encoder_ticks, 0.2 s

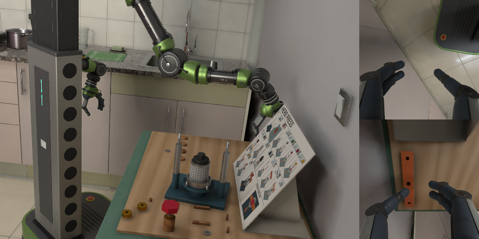R joints 64 28 66 16 -59 154, 372 -762 916, -2 2 -100, -74 67 3, 39, tips 0 -29 145, 12 27 147, -12 28 146. L joints 3 -29 100 0 -97 0, 232 228 742, 25 1 -97, -97 -4 -25, 59, tips 0 39 145, 12 -37 146, -12 -37 146. Torso joints 728. Base. Camera -919 -1509 1500, 68 64 -35, 71 -70 9
2777,2366,2800,2229,1381,3804,39,0,-29,145,12,27,147,-12,28,146,2079,1723,3181,2047,948,2048,59,0,39,145,12,-37,146,-12,-37,146,728,0,0,2048

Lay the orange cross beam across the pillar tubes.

2770,2425,2649,2195,1494,3855,39,0,-29,145,12,28,146,-12,27,146,2081,1723,3181,2046,948,2046,60,0,39,145,12,-38,147,-12,-38,147,728,0,0,2048
